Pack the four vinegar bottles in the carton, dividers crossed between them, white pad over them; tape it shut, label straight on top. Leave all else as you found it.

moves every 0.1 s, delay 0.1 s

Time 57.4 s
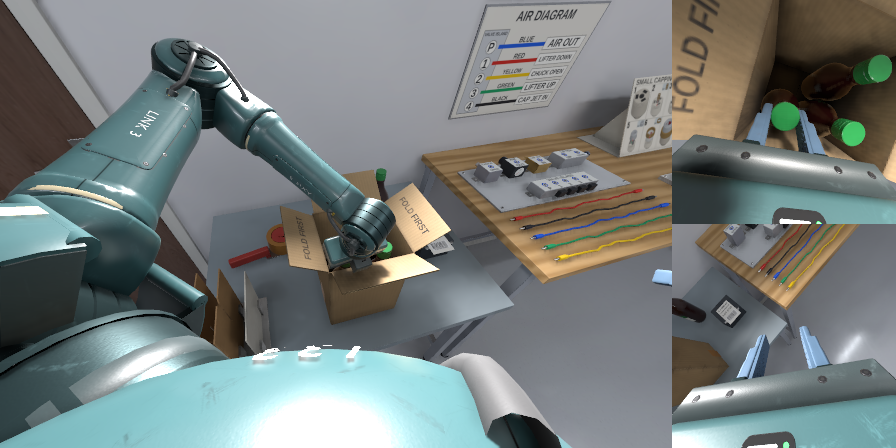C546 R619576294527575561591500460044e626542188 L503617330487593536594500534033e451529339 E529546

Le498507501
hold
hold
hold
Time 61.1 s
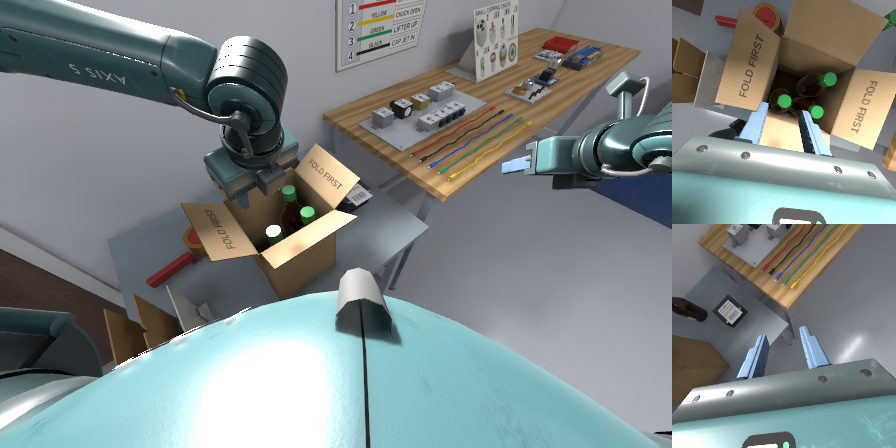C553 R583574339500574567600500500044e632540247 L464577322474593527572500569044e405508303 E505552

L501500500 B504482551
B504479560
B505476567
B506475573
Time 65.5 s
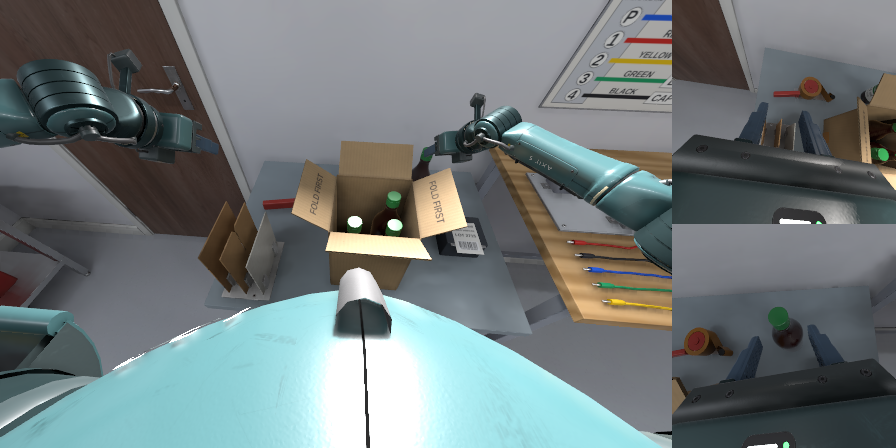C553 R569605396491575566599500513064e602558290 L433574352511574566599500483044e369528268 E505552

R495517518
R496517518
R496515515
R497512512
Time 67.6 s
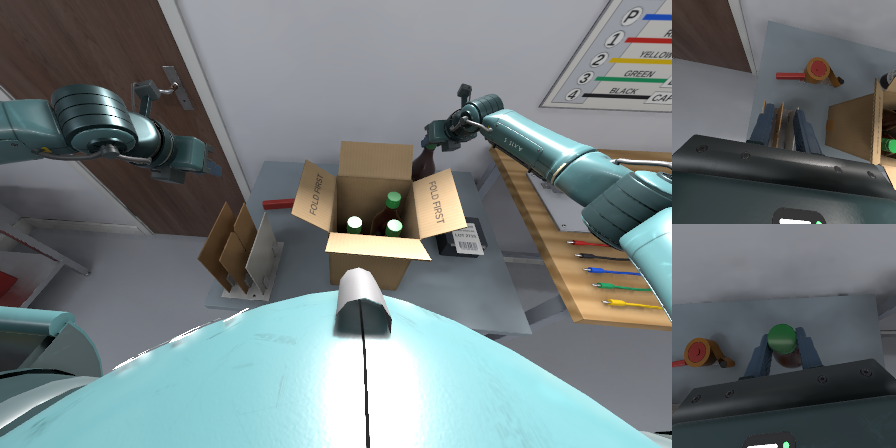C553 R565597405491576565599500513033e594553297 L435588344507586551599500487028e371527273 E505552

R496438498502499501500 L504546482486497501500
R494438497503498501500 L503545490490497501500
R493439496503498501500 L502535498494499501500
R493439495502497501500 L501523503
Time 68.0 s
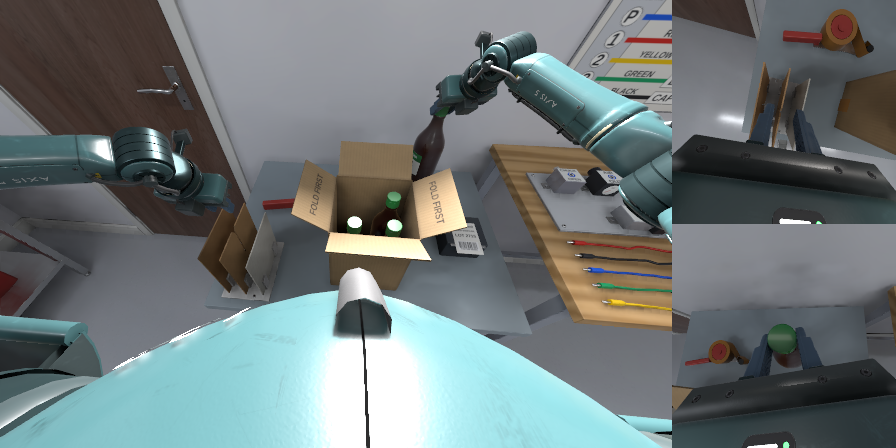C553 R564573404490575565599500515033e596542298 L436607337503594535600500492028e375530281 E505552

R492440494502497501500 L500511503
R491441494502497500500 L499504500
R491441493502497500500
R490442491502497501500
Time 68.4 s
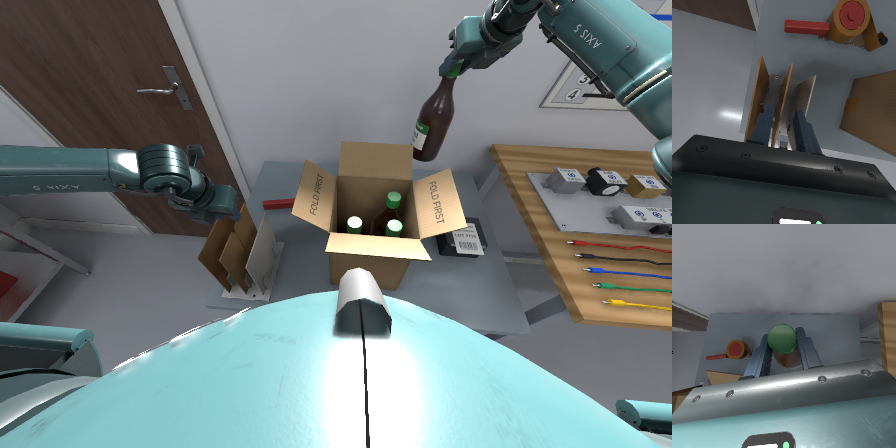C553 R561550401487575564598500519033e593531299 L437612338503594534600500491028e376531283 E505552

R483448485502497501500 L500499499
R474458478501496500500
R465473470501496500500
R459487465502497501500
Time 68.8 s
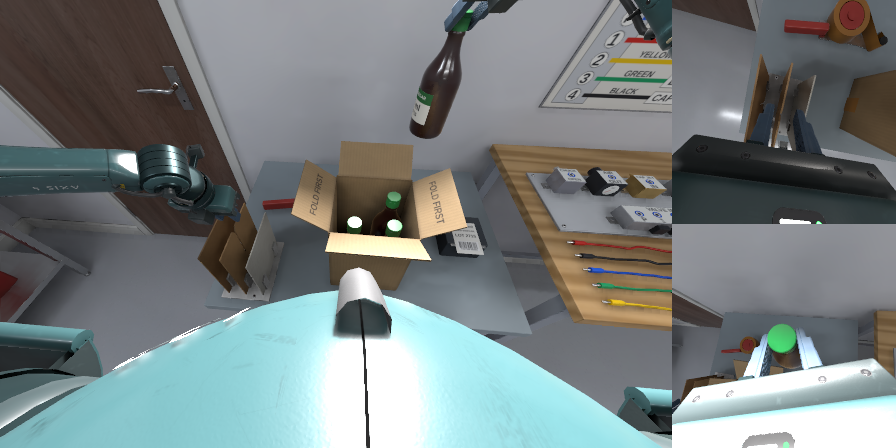C553 R552531394484575564597500524033e593524298 L437612338503594534600500491028e376531283 E505552

R457495462501497501500
R458497462500497500500
R458497462501497500500e500495499
R457497462501497501500e498495500
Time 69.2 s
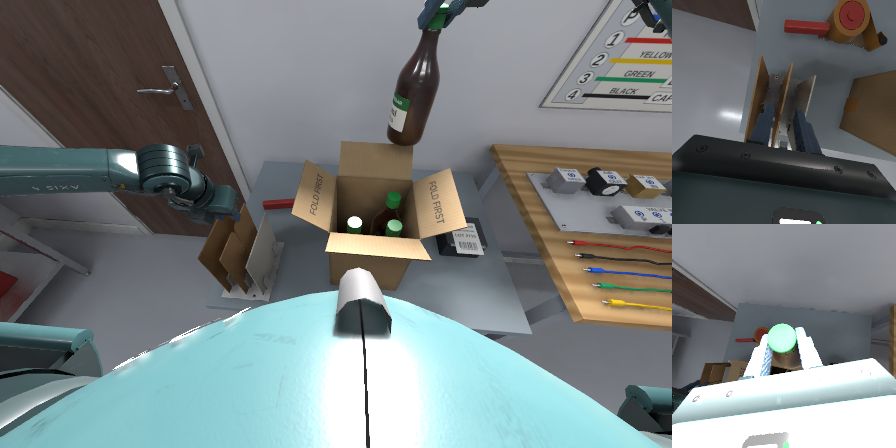C553 R534530378482575563596500528033e594523297 L437612338503594534600500491028e376531283 E505552

R457498462501497501500e493495503
R459501463500497500500e490497505
R464514467500497500500e492503505
R471526474e496510504
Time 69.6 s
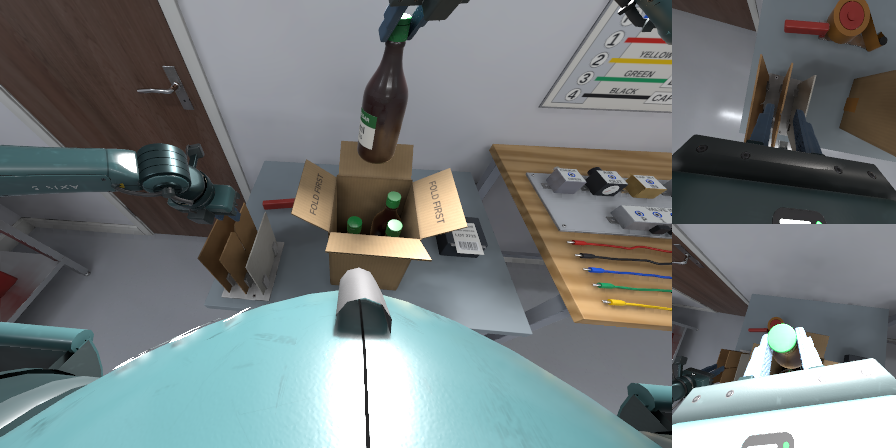C553 R517531363478575563595500532033e591523299 L437611338503594534600500491028e376531283 E505552

R483530484e501513502
R493523492e502511501
R499512497e502506500
R500502498e501503500
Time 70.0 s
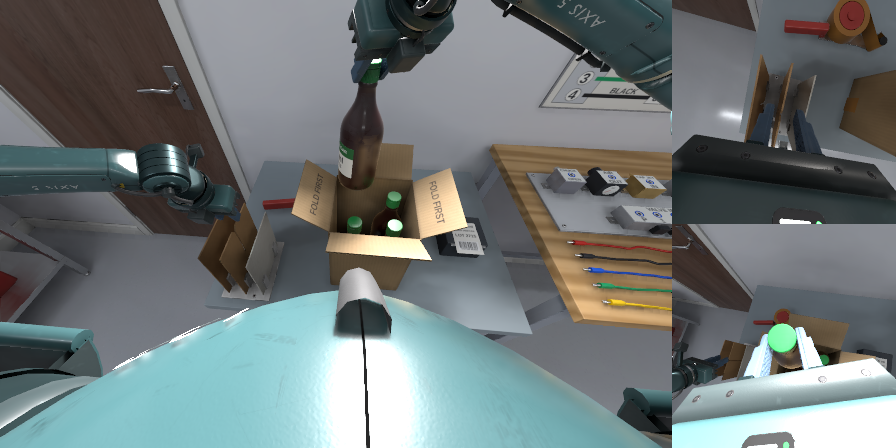C553 R510544357477575563594501533033e591528300 L437612338503594534600500491028e376531283 E505552

Re500500500
hold
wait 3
R500496498501500500500
hold
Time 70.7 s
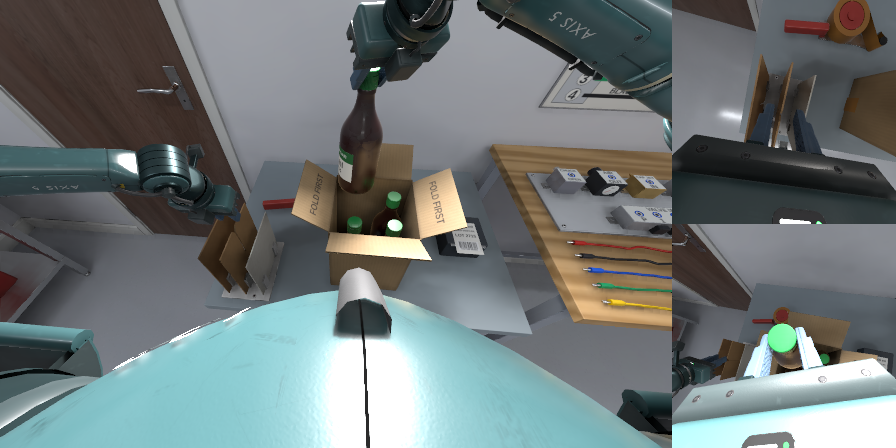C553 R510544357478575563594500533033e591528300 L437612338503594534600500491028e376531283 E505552

hold
hold
R500507498
R499518498
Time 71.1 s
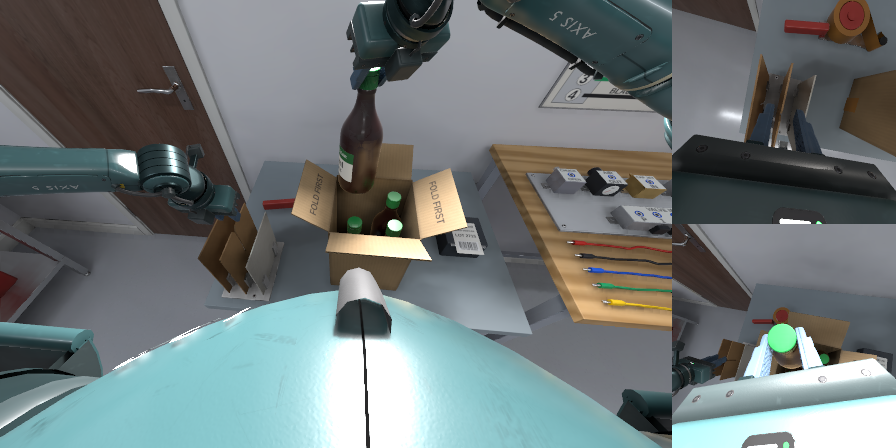C553 R510545357478574563594500533033e591528300 L437612338503594534600500491028e376531283 E505552

R499529498
R498533499
R498541500
R497546501e501522499
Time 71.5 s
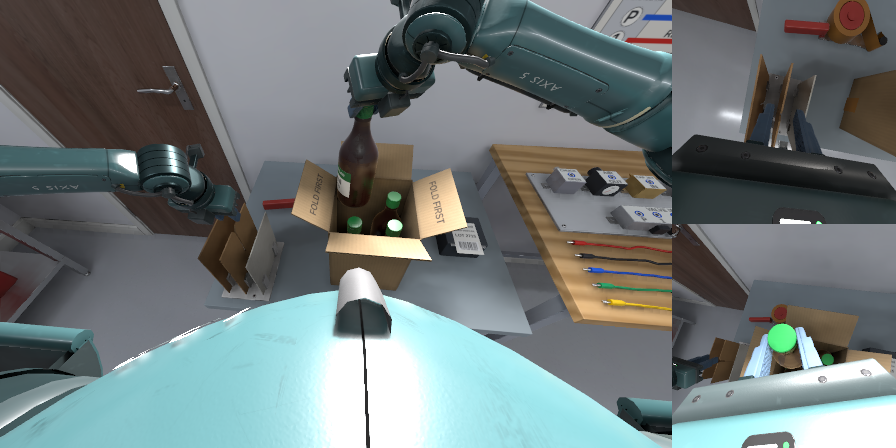C553 R509560357477574563594500533033e592537300 L437612338503594534600500491028e376531283 E505552

R498550501e502522498
R499550499e502523497
R500551498e501527496
R501549498e501525495
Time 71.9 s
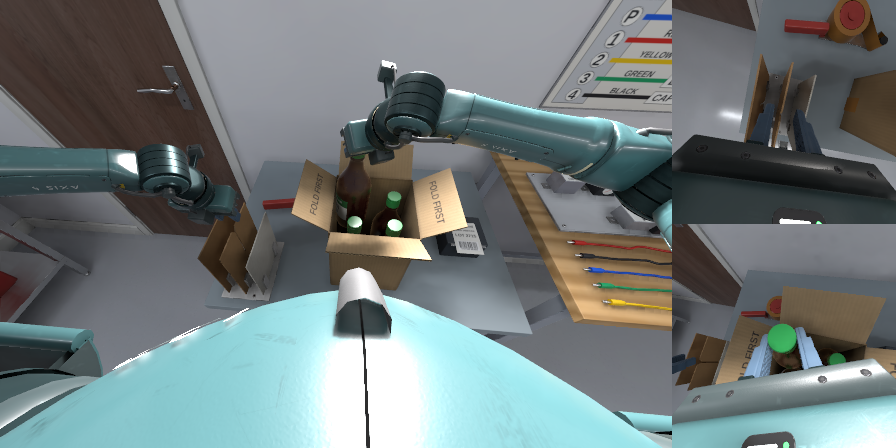C553 R509583358477574564594500533033e593548299 L437612338503594534600500491028e376531283 E505552

R501551498e499525495
R501549498e497524495
R500543497500500499500e496521496
R500534498
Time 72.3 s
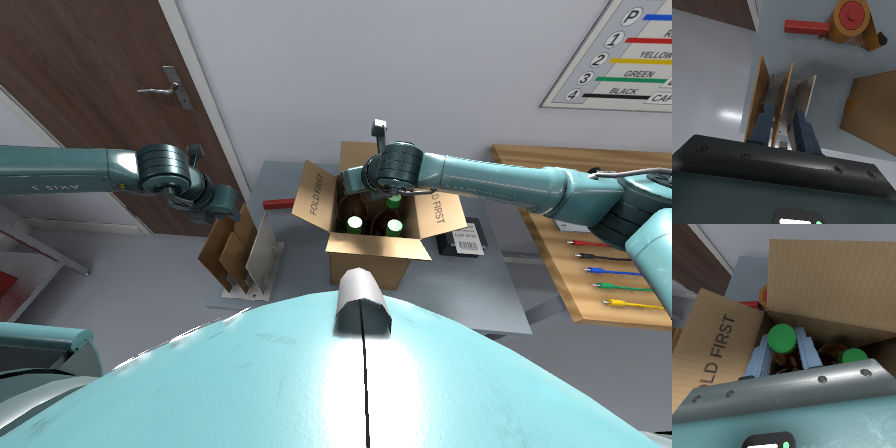C553 R509605358477574564594500533033e592559296 L437612338503594534600500491028e376531283 E505552

R500523498
R500516499499500500511
R500508499
hold
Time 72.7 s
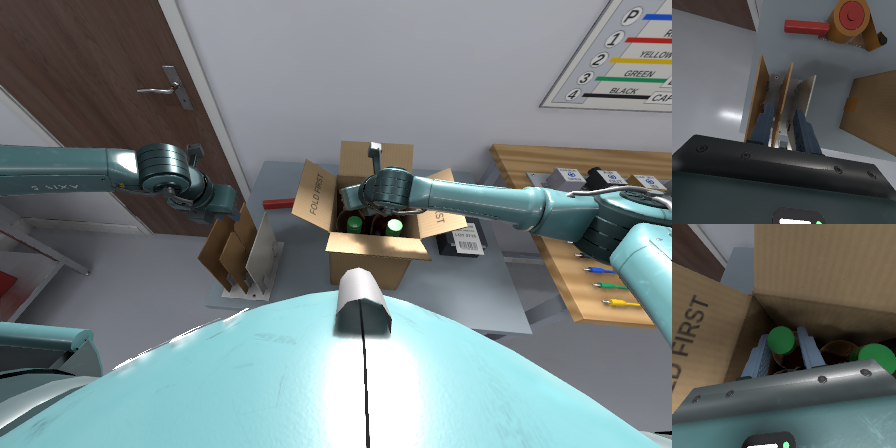C553 R508612358477574563594501533044e591563296 L437611339503594534600500491028e376531283 E505552

hold
hold
hold
hold
hold
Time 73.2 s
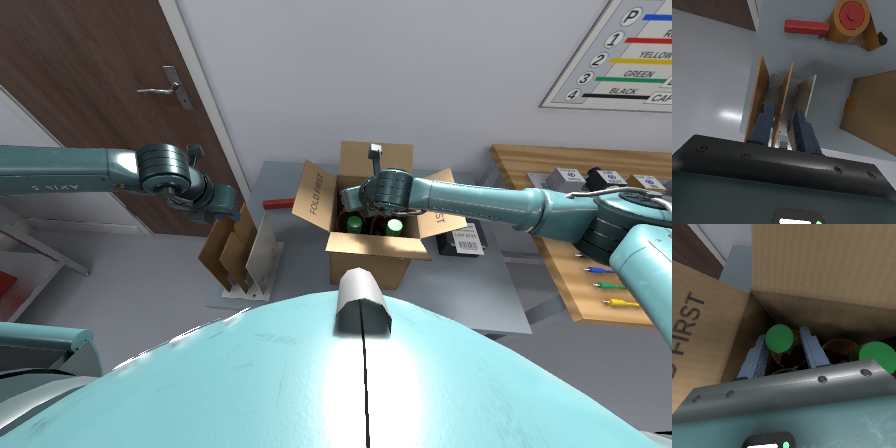C553 R509613358477574563594500533044e591563295 L437611338503594534600500491028e376531283 E505552

hold
R500501500
hold
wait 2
R500490498 L500509500
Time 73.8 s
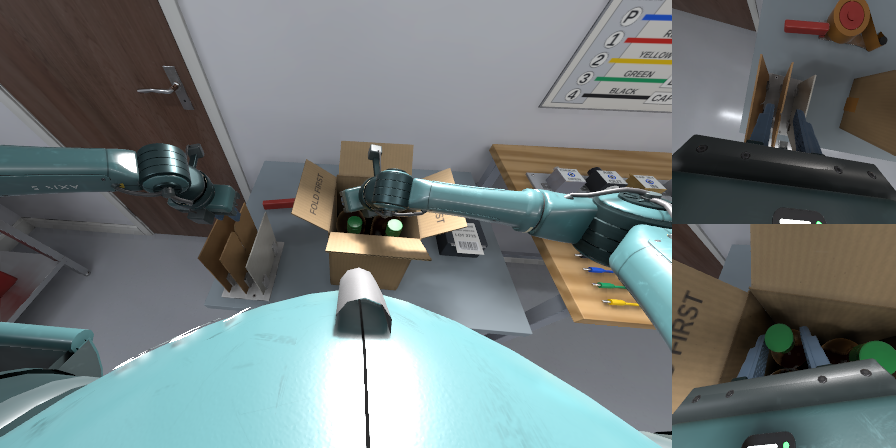C553 R509613358477574563594500533044e591563295 L437611338503594534600500491028e376531283 E505552

R501480495 L501519501
R503470494 L501525502
R503463493e509479502 L501525504500501500500
R503457492 L501522506e506511509
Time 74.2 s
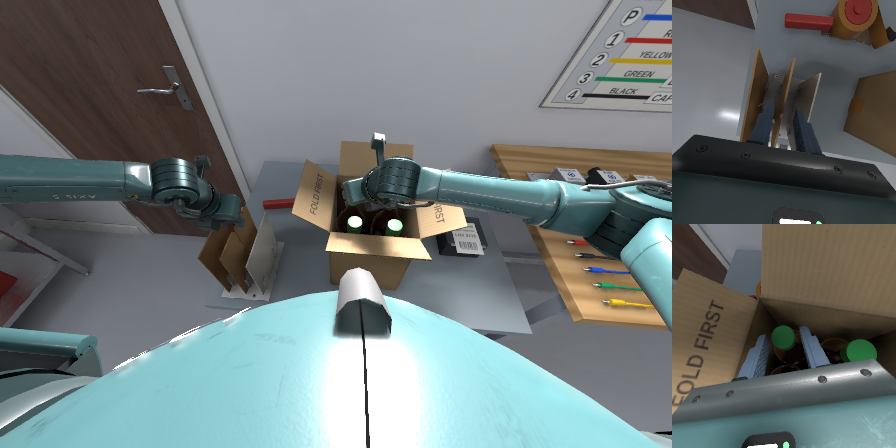C553 R510602355477574563594500533044e594557296 L437621339503594534600500491028e378534286 E505552

R502456492 L501518506e503514504
R502464494 L500511503
R501475496
R501488498
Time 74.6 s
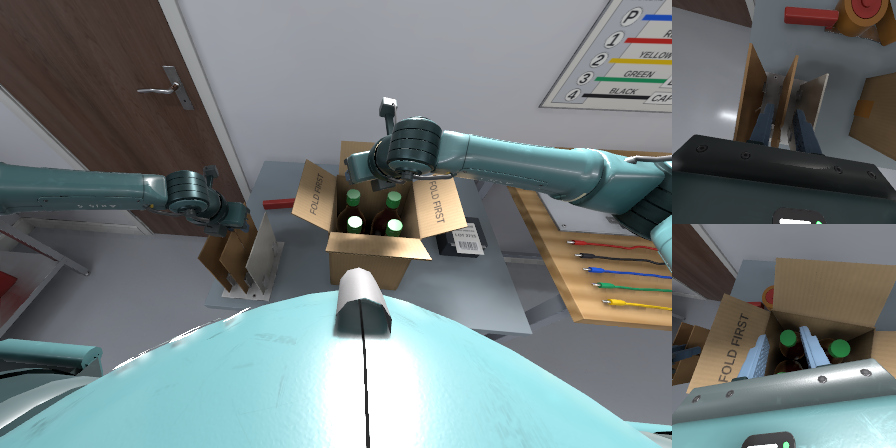C553 R511586352478574563594500533044e596550297 L437626341503594534600500490028e379538288 E505552

R500496500
hold
L500500500500500500472
hold
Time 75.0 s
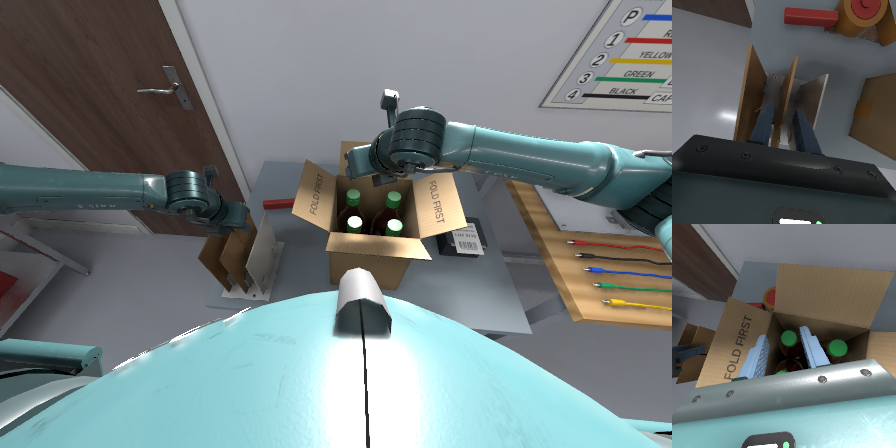C553 R511585352478574563594500533044e596549297 L437626341503594534600500490027e379538288 E505552

hold
hold
hold
hold
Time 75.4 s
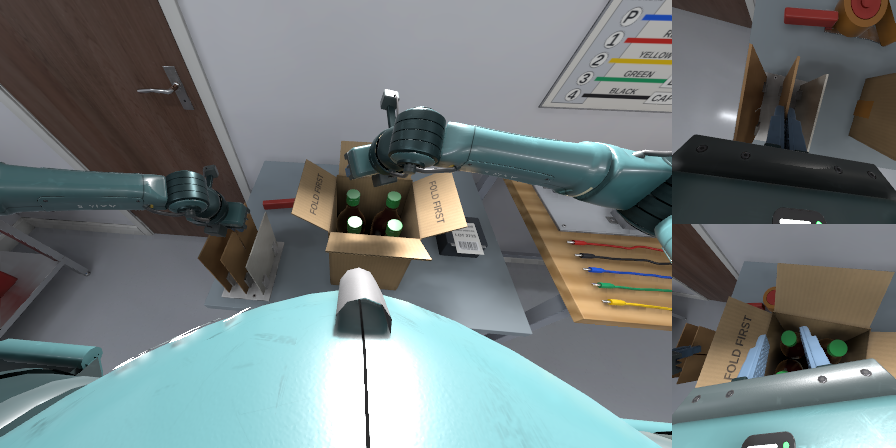C553 R511585352478574563594500533044e596549297 L437626341503594534600500490002e379538288 E505552

hold
hold
R510499498500501500500 L500489500
R521497497500502500500 L500476500
R534494494500504500500 L501464500
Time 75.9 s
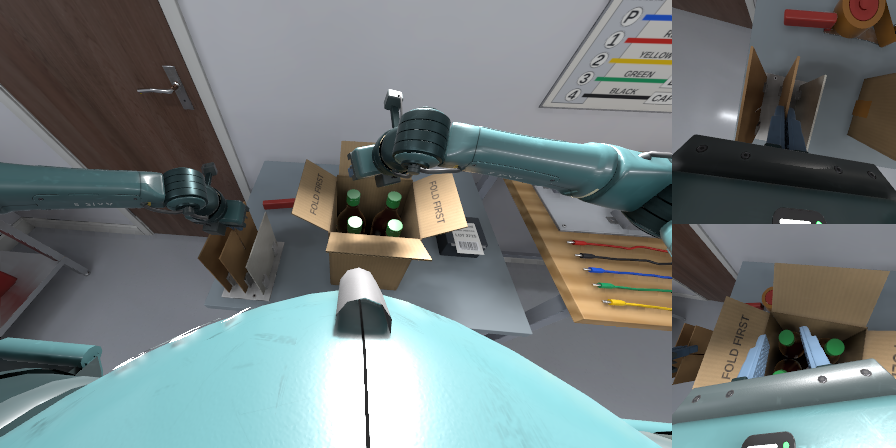C553 R515585351479574563595500532044e599549295 L437621341503594534600500490002e378536286 E505552

R542492493500506500500 L501458500500501500500
R548492492500507500500e532491473 L502453500500502500500
R549492492500507500500e532490470 L502450499500503500500
R549492491500507500500e531491467 L503449499500505500500
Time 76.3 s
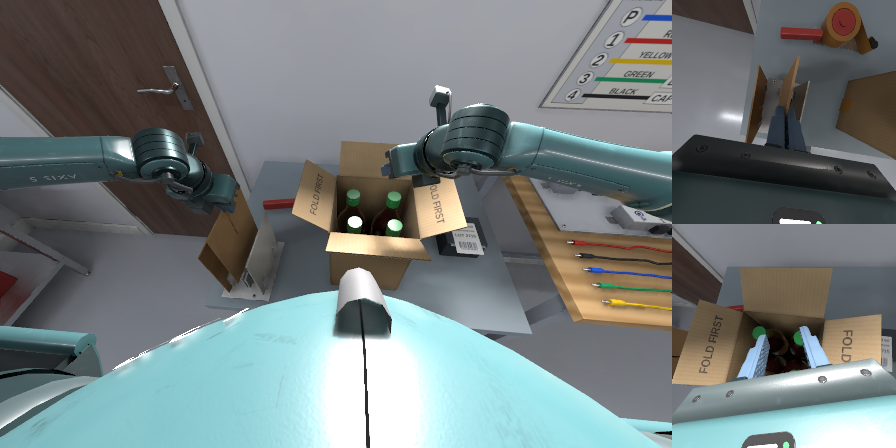C553 R534582348484574565597501523044e613546283 L438601341504594534599500487002e375531281 E505552

R549492491500506499500 L504448500500507500500
R549491492500506499500 L506447500500508500500e501483496
R549491492500507500500 L509447500499510500500e502481498
R549491492500507500500 L513448500499514500500
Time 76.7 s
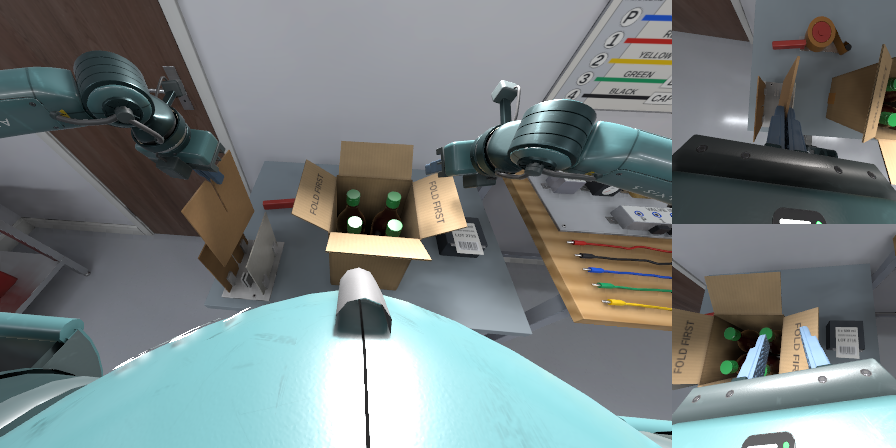C553 R555578344491574566599500513044e624542267 L440579341509594533597500475002e375523279 E505552

R549492492500507500500 L518449500500518500500
R548492492500507499500 L523452501500522501500
R545493492500506499500 L526455501500524501500
R536494493500505500500 L528457500500525500500
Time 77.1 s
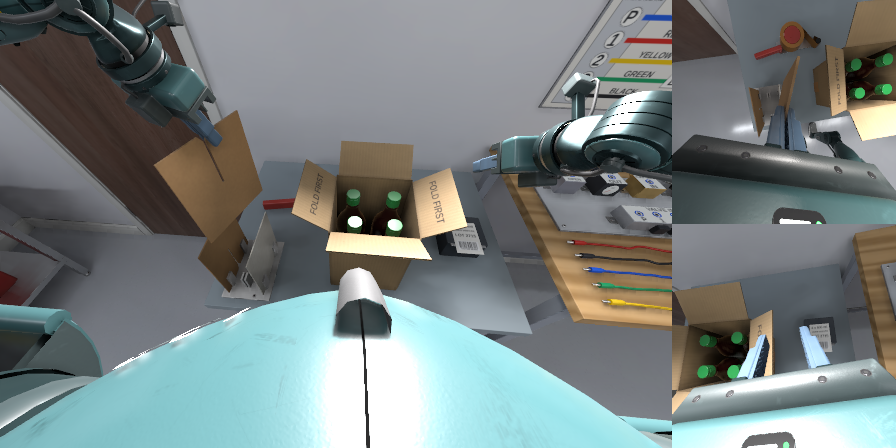C553 R575575341498574567600500504044e631540251 L449558341518594529585500447002e379516283 E505552

R525496495500504500500 L531460500500526500500e517481515
R512498498 L538467501500526500500e523481520
L545476502500525500500e529483524
L551487502500523500500e532487526
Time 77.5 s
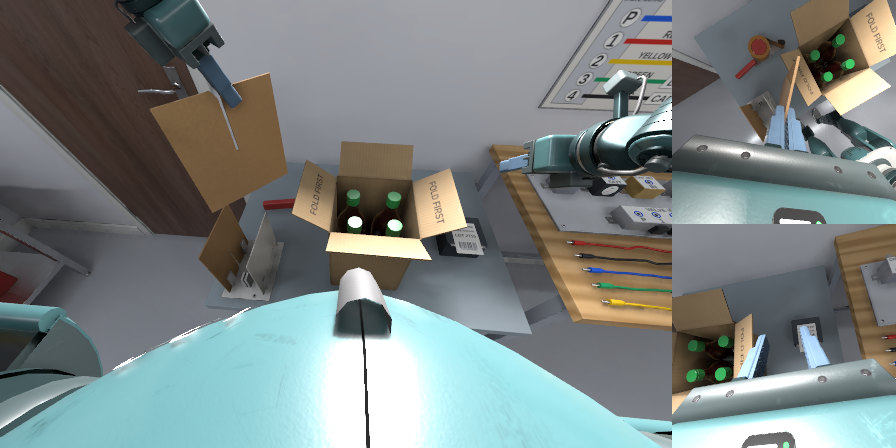C553 R582574340500574567600500500044e632539246 L465543342528594520559500419002e389509291 E505552

L554495502501521500500e535490527
L555499502501519500500e538493527
L554501502500519500500e541496526
L554501502500519500500e543498523
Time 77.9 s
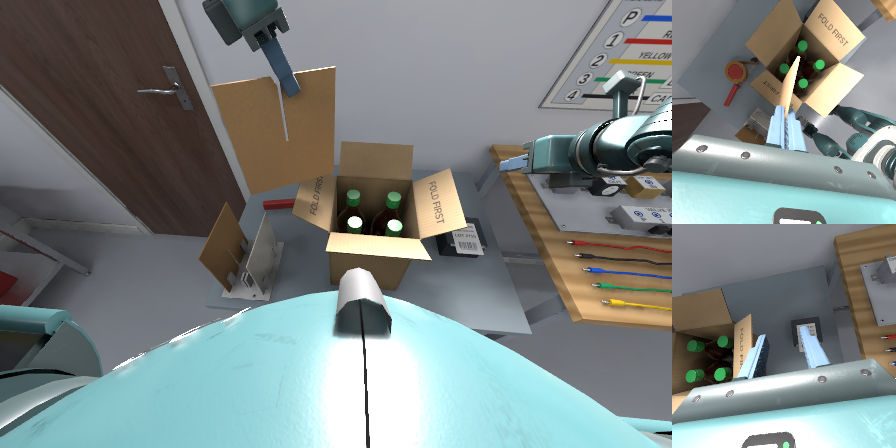C553 R582574340500574567600500500044e632539246 L489542342532594511532500405002e405505303 E505552

L554502502500519500500e546500521
L553505502500518500500e547502519
L552510502500517500500
L550517502500515499500
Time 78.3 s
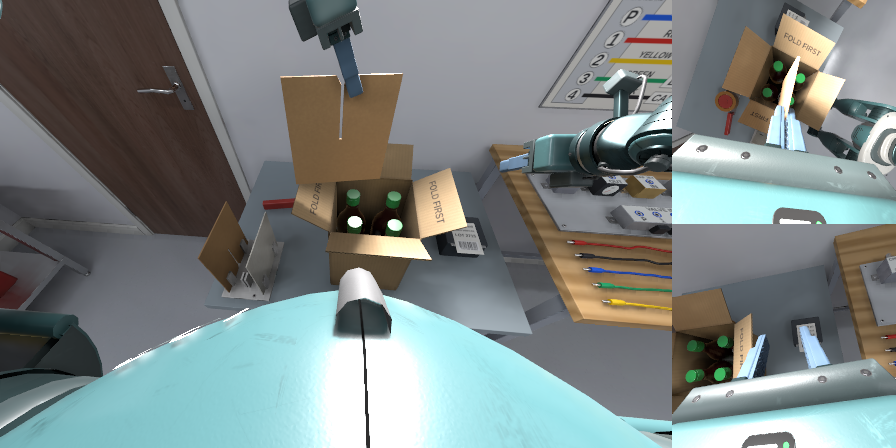C553 R582574340500574567600500500044e632539246 L511545343534594501505500400002e426506311 E505552

L545522502501512499500
L534521502501508500500
L522516501501505500500
L510508500500503500500
